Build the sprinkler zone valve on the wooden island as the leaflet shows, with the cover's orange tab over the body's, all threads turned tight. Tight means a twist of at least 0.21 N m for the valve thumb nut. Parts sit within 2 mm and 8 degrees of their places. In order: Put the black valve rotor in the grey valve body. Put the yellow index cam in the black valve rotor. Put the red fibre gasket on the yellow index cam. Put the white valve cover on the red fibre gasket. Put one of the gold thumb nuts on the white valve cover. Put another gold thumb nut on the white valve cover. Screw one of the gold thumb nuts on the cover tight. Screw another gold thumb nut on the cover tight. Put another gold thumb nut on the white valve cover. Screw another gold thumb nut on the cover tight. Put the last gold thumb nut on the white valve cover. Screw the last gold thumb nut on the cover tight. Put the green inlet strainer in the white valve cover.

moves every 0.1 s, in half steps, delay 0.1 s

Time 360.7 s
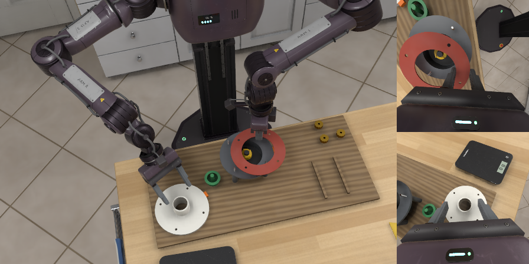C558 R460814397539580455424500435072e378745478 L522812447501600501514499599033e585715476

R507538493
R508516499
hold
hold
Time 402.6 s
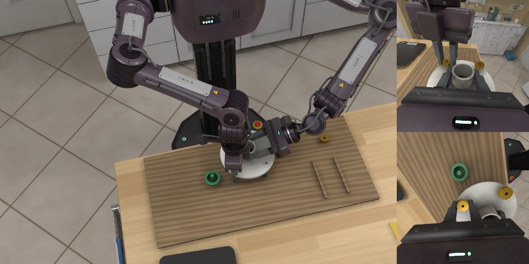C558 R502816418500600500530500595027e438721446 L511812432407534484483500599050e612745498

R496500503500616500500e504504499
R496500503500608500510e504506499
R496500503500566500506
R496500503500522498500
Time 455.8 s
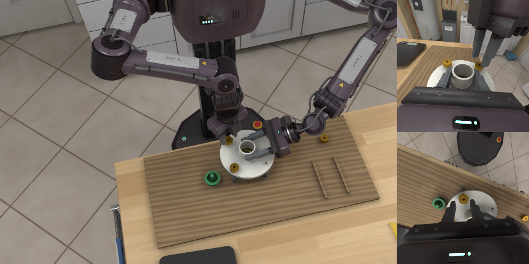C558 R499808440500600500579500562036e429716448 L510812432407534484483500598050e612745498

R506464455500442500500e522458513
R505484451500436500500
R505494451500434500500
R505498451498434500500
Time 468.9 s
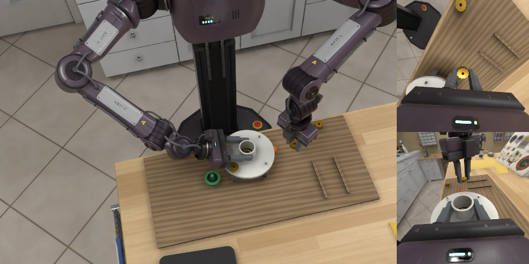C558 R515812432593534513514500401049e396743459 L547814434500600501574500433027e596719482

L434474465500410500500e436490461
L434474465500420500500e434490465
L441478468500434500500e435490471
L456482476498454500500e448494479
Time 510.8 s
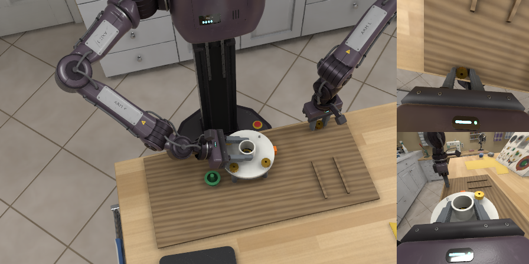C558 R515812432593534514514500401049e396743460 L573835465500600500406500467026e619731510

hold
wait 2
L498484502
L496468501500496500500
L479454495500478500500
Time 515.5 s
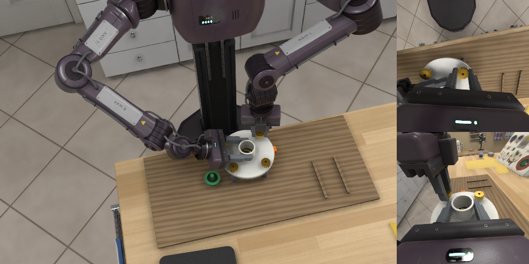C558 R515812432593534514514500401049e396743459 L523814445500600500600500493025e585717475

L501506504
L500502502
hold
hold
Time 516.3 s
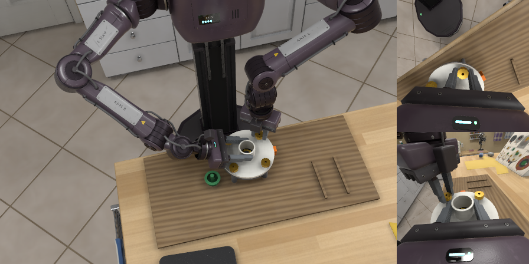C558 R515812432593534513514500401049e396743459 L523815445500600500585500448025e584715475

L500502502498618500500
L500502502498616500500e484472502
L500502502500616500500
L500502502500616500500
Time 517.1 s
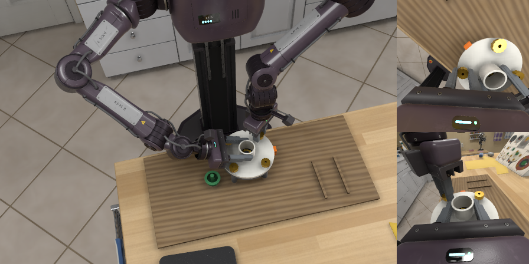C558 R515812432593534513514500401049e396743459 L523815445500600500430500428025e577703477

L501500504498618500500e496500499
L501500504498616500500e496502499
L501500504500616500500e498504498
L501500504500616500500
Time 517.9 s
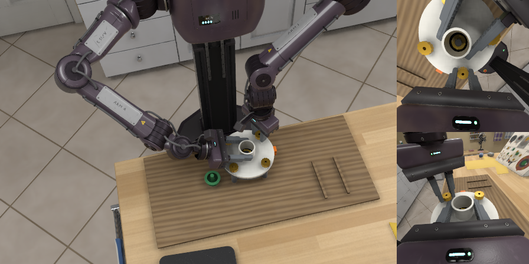C558 R515812432593534513514500401049e396743460 L523815445500600500446500584025e575701477

L501500504500616500500e496500499
L503500504500616500500e500504498
L503500504500616502500
L503500504500608500510e499504496
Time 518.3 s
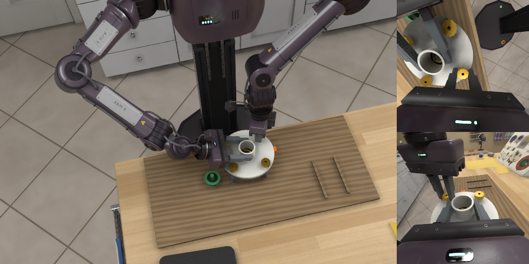C558 R515812432593534513514500401049e396743460 L523815445500600500542500591025e574700477

L503500504500566500508
L502500502500522500500
hold
hold
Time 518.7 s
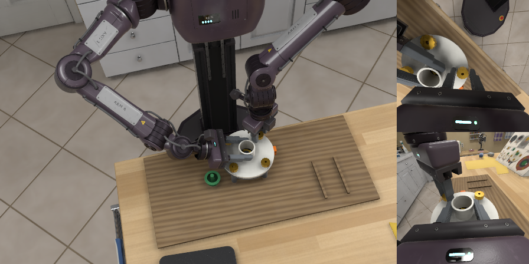C558 R515812432593534514514500401049e396743459 L523816445501600500567499574033e574701477

hold
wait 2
L501500504500450500500
L501498504500400500500
L500498502500386502500
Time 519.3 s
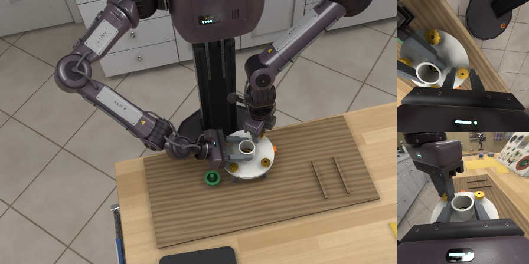C558 R515812432593534514514500401049e396743459 L523816445501600501535499594033e577704476

L500500502500384500500
L502500502500384500500
L500498502498384500500
L500498502500384500500e510524497
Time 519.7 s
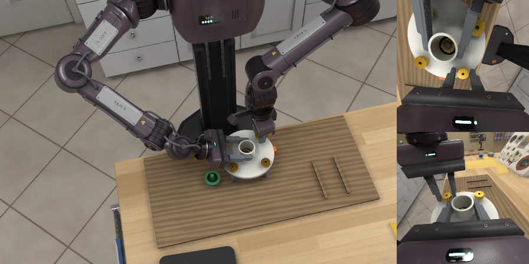C558 R515812432593534514514500401049e396743459 L523816445500600500449500586033e582711475

L500498502500384500500
L500498502500384500500
L500500502500384500500
L502500502500384500500
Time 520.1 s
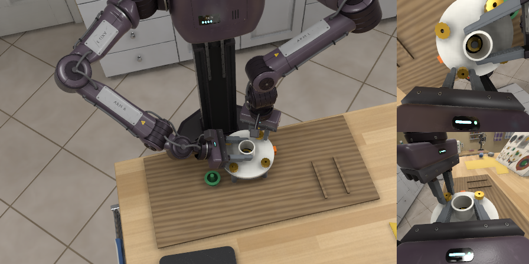C558 R515812432593534514514500401049e396743459 L523815445500600500403499524033e584715475

L503500504500384500500e502514498
L501500504500384500500e496496499
L500498502500384500500e492498497
L500498502502384500500e493498497
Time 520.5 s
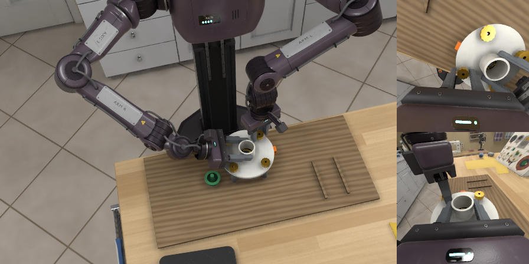C558 R515812432593534514514500401049e396743459 L523816445500600500428500431033e585718475

L500498502500386500500
L500500502500386500500e496498499
L503500504500384500500
L500498502500384500500e496498499
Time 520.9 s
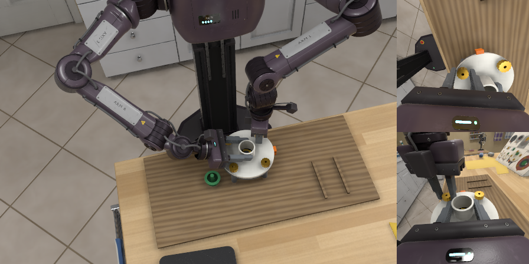C558 R515812432593534514514500401049e396743459 L523816445500600500509500400033e585719475

L501500504502384502500e496498499
L500498502500384500500e498500498
L502498502500384500500e498502498
L500498502500384500500
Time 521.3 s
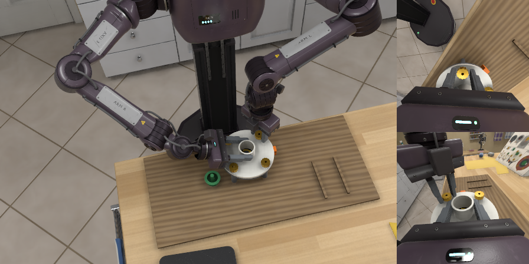C558 R515812432593534514514500401049e396743459 L523816445500600500577500436033e585718475

L501500504500392500500e504520497
L503500504500434500500
L502498502500478502500
hold
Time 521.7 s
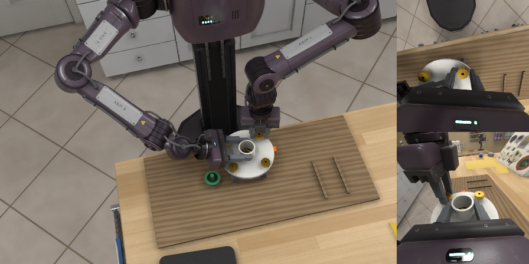C558 R515812432593534514514500401049e396743460 L523816445500600500600500493033e585721475

hold
L501500504500500500467
hold
hold
L500498502
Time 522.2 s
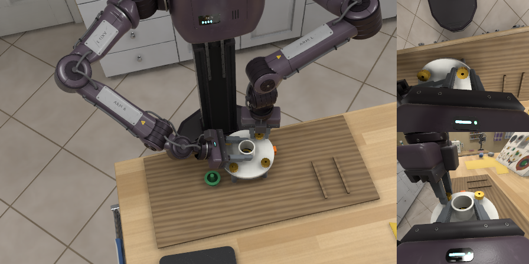C558 R515812432593534514514500401049e396743460 L523816445500600500600500494027e586721475

hold
hold
L502498502500510500500
L502498502500550500500
L500498502500594500500e490478499
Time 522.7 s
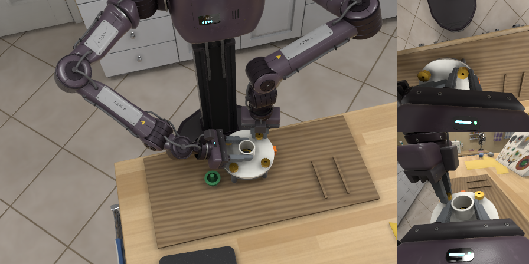C558 R515812432593534513514500401049e396743460 L523816445500600500600500491025e586721475

L501498504498612500500
L501498504498616500500
L501498504500616500500e482472499
L501498504500616500500
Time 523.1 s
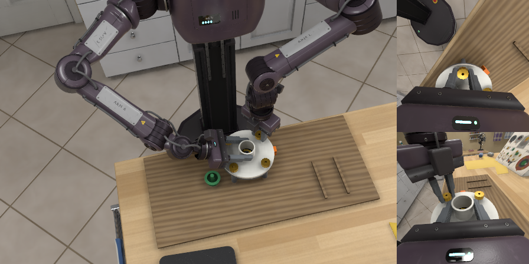C558 R515812432593534513514500401049e396743460 L523816445500600500563501422025e584716475

L501498504498616500500
L501498504498616500500e480474501
L501498504498616500500
L501500504498616500500e480472503
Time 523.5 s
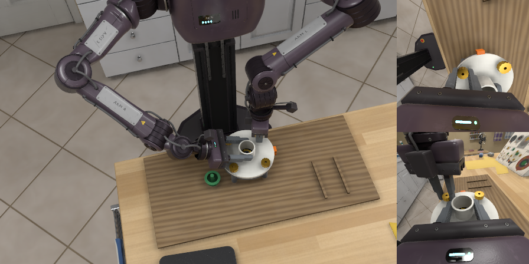C558 R515812432593534513514500401049e396743460 L523816445500600501479501402025e581710476

L501500504498616500500
L501500504498616500500
L501500504498616500500
L501500504498616500500e488488502
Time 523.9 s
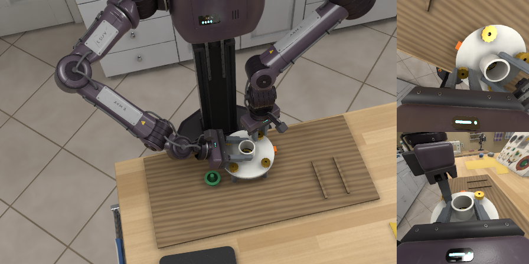C558 R515812432593534514514500401049e396743459 L523816445500600500406501466025e576702477

L501500504500616500500e496498499
L501500504500616500500e498500498
L501500504500616502500e502504498
L501500504500616502500e498500498
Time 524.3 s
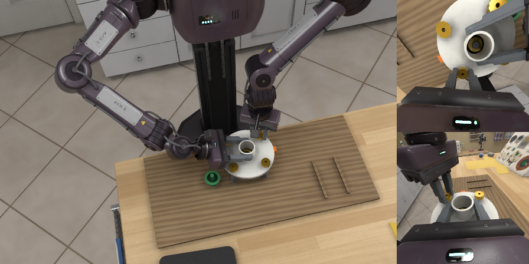C558 R515812432593534514514500401049e396743459 L523816445501600500409501542025e575701477

L501500504500616500500e502504498
L501500504500616500500e502506498
L500500502500616502500e500506498
L500500502500616500500e500504498
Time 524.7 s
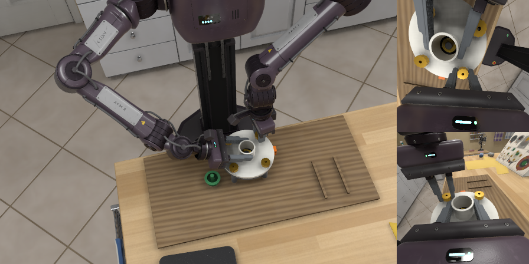C558 R515812432593534514514500401049e396743459 L523816445500600500476500597025e575701477

L500500502500616500500e498500498
L501500504500608502510
L501500504500568500508
hold
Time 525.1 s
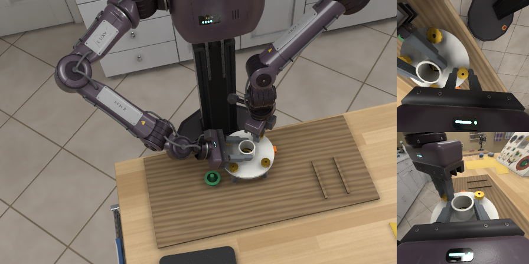C558 R515812432593534514514500401049e396743459 L523816445500600500564500577025e573699477

hold
hold
hold
hold
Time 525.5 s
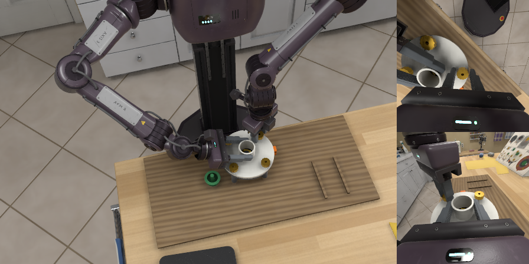C558 R515812432593534514514500401049e396743459 L523816445500600500567500574033e573699477

hold
L502498502500450500500
L502498502500400500500
L500498502500386500500
L500498502500386500500
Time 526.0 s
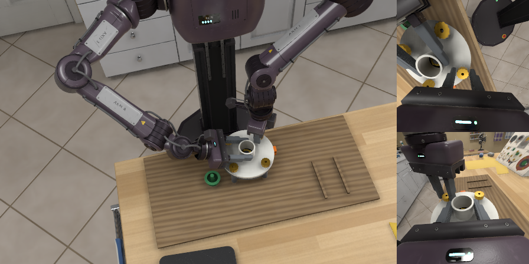C558 R515812432593534514514500401049e396743459 L523816445500600500524500597033e576702477

L502500502498384500500e518528495
L502500502498384500500
L500498502500384500500
L500498502500384500500
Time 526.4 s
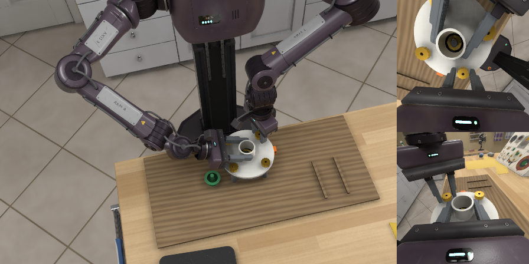C558 R515812432593534514514500401049e396743459 L523816445500600500439500580033e580709476

L500500502500384500500e512524496
L501500504500384500500
L501498504500384500500
L500498502500384500500
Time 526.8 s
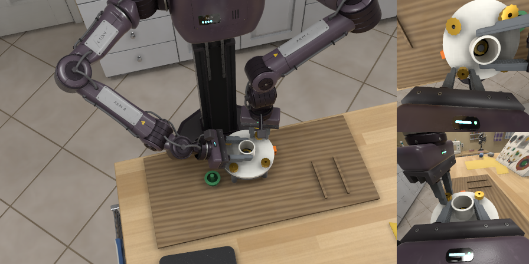C558 R515812432593534514514500401049e396743459 L523816445500600500400500491033e584717475

L502500502500384500500e506520497
L500500502500384500500e498500498
L500498502500386500500
L500498502500386500500e496498499
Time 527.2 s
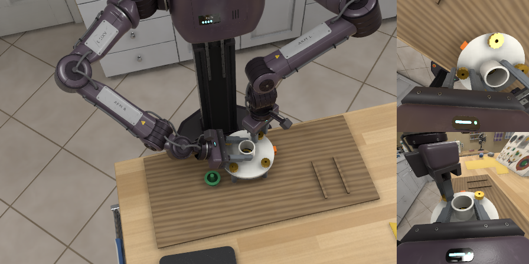C558 R515812432593534514514500401049e396743459 L523816445500600500436500423033e585719475

L503500504500384500500e496498499
L501498504500384500500e496498499
L501498504500384502500e496502499
L500498502500384500500e500504498
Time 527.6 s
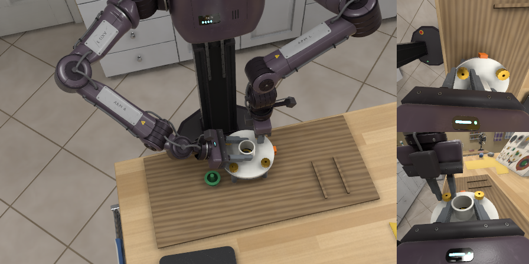C558 R515812432593534514514500401049e396743459 L523816445500600500520500402033e585719475

L500500502500384500500e498502498
L500500502500384500500
L500498502500384502500e506518499
L503498504500392502500
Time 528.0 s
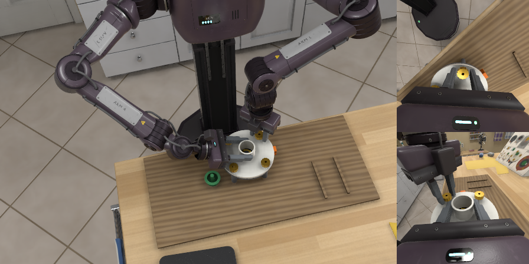C558 R515812432593534514514500401049e396743459 L523816445500600500589500455033e585720475

L503500504500434500500
L502500502500478500500
hold
hold
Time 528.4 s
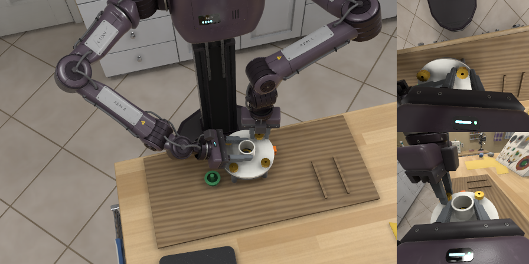C558 R515812432593534514514500401049e396743459 L523816445500600500600500494033e586723475

L501498504500500500467
hold
hold
hold
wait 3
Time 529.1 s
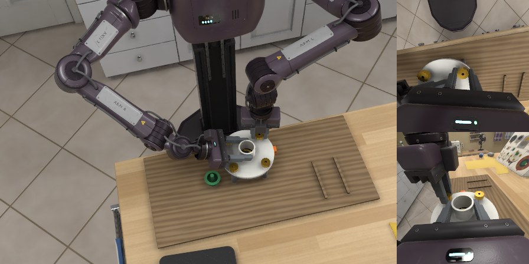C558 R515812432593534513514500401049e396743459 L523816445500600500600500494026e586723475

hold
L500498502500528500500
L500500502500576500500e494486499
L500500502500606500500
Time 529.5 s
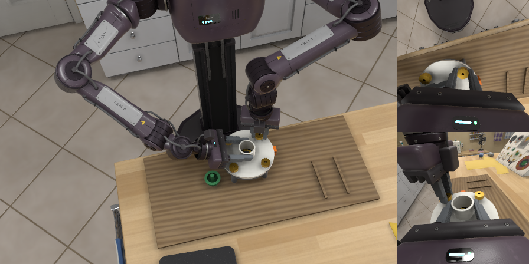C558 R515812432593534513514500401049e396743459 L523816445500600500597500477025e586722475

L500500502500614500500e488474500
L500500502500616500500
L500500502498616500500
L500500502498616500500e486472500
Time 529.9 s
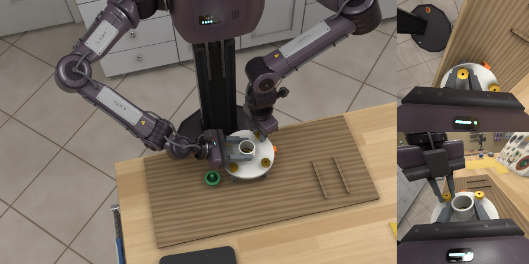C558 R515812432593534513514500401049e396743459 L523816445500600501544501410025e584717475

L500500502498616500500
L501500504498616500500
L501500504498616500500e482474503
L501500504498616500500
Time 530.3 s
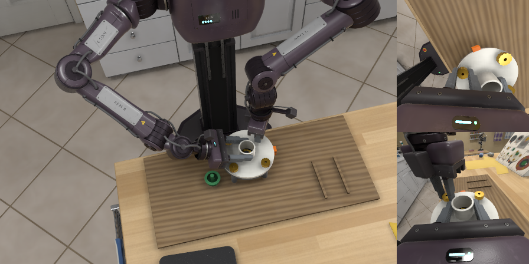C558 R515812432593534514514500401049e396743459 L523816445500600501458501409025e581711475

L501500504498616500500
L501500504498616500500e478472503
L501500504498616500500
L501500504500616500500
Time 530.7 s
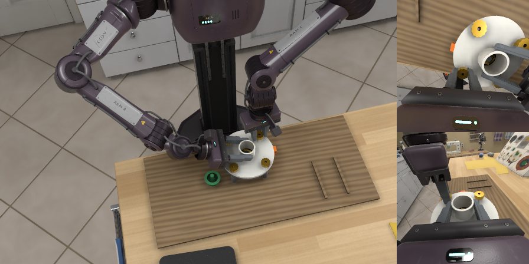C558 R515812432593534514514500401049e396743459 L523816445500600500401500488025e576703477

L501500504500616500500e490492499
L501500504500616500500e502506498
L501500504500616500500
L501500504500616500500e500504498
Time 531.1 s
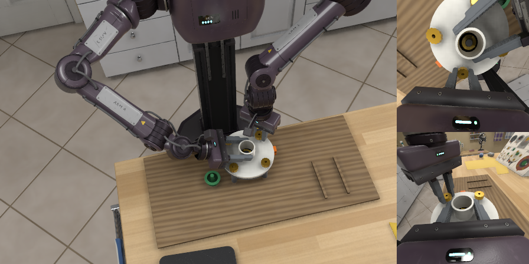C558 R515812432593534514514500401049e396743460 L523816445500600500428500570025e574701477

L501500504500616500500e506508497
L502500502500616500500e502502498
L502500502500616500500e502504498
L502500502500616500500
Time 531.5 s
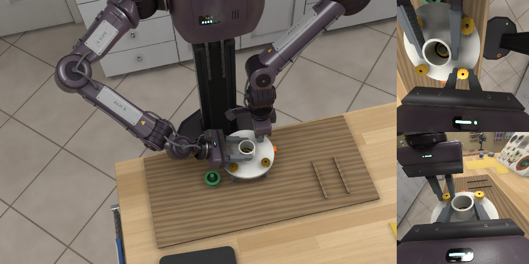C558 R515812432593534514515500401049e396743459 L523816445500600500499500600025e575701477

L502500502500616500500e500504498
L502500502500588500510
L502500502500540500508
L500500502500510500500
